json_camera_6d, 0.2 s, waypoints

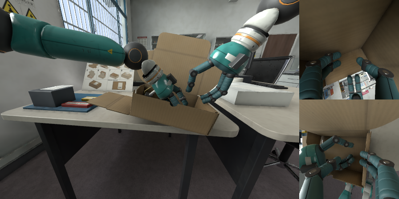R 154 -23 320, -45 71 54, 88 46 14, 46, tips 0 -28 146, 12 35 148, -12 34 149. L 125 28 353, 70 63 32, 26 -65 72, 37, tips 0 27 144, 12 -27 146, -12 -27 146. Base. Head 7 18. Camera 185, 0 -95 -31
{"right": {"position": [0.154, -0.023, 0.320], "rotation": [0.151, -0.537, 0.830, 0.878, 0.458, 0.137], "gripper": 0.046, "thumb": [0.000, -0.028, 0.146], "index": [0.012, 0.035, 0.148], "middle": [-0.012, 0.034, 0.149]}, "left": {"position": [0.125, 0.028, 0.353], "rotation": [-0.663, 0.426, 0.616, 0.255, -0.646, 0.720], "gripper": 0.037, "thumb": [0.000, 0.027, 0.144], "index": [0.012, -0.027, 0.146], "middle": [-0.012, -0.027, 0.146]}, "base": [0.000, 0.000, 0.000], "head": [0.119, 0.320]}

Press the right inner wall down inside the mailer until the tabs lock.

{"right": {"position": [0.153, -0.033, 0.317], "rotation": [0.154, -0.527, 0.836, 0.877, 0.462, 0.130], "gripper": 0.061, "thumb": [0.000, -0.030, 0.146], "index": [0.012, 0.033, 0.147], "middle": [-0.012, 0.062, 0.146]}, "left": {"position": [0.094, 0.000, 0.346], "rotation": [-0.659, 0.423, 0.622, 0.264, -0.645, 0.718], "gripper": 0.000, "thumb": [0.000, 0.014, 0.139], "index": [0.012, -0.016, 0.143], "middle": [-0.012, -0.017, 0.143]}, "base": [0.000, 0.000, 0.000], "head": [0.118, 0.318]}
